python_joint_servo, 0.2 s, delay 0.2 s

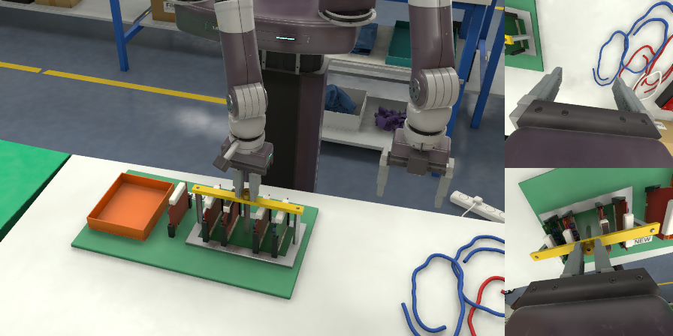R joints -35 57 23 73 0 27 -141, 431 70 898, 0 0 -100, -7 -100 0, 22. L joints 28 41 21 85 0 32 -28, 446 392 990, 0 0 -100, 0 100 0, 94. Torso joints 841. Base. Camera 1293 347 1678, -75 -23 -62, -30 96 0
right.servo_j([-0.611, 0.987, 0.397, 1.279, -0.005, 0.479, -2.456])
right.gripper.move(0.022)
left.servo_j([0.483, 0.717, 0.374, 1.492, 0.001, 0.559, -0.483])
left.gripper.move(0.094)
torso.move(0.841)
base.move(0.000, 0.000, 0.000)

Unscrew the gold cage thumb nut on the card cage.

right.servo_j([-0.610, 0.991, 0.394, 1.273, -0.003, 0.495, -2.775])
right.gripper.move(0.014)
left.servo_j([0.483, 0.716, 0.375, 1.493, 0.001, 0.559, -0.483])
